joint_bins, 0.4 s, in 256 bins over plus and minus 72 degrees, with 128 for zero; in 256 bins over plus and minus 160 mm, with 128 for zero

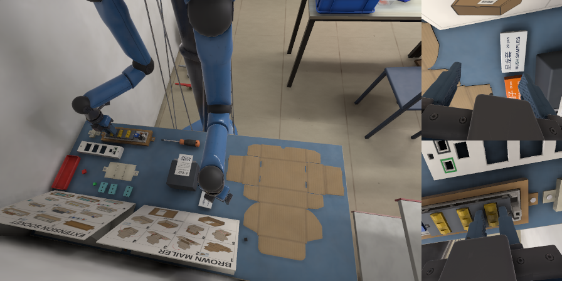R joints 12 -11 113 0 -102 -33, 362 -276 51, 0 0 -100, 35 -94 0, 24. L joints 25 -1 113 0 -112 -25, 388 360 107, 0 0 -100, 0 -100 0, 94. Torso joints 744. Base. Camera 504 496 921, -34 -30 -89, -50 86 -10

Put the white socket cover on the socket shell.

128 128 132 128 124 128 65 128 128 128 128 128 128 255 128 128 128 128
